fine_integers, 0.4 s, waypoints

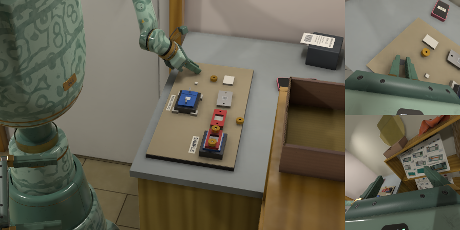R 407 -446 384, 80 60 -10, 52 -76 -37, 110. L 299 525 31, 57 47 -67, 64 -77 0, 15. Base. Camera 860 -967 1071, -31 72 -62, 92 40 1
40698,-44605,38404,-19230,-2475,-15300,11000,29902,52477,3103,-24850,-8967,-11076,1499,0,0,0

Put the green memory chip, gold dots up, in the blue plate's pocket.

40644,-44598,38437,-19229,-2477,-15303,11000,30282,50168,7698,-24761,-9045,-11128,1454,-6,5,-2
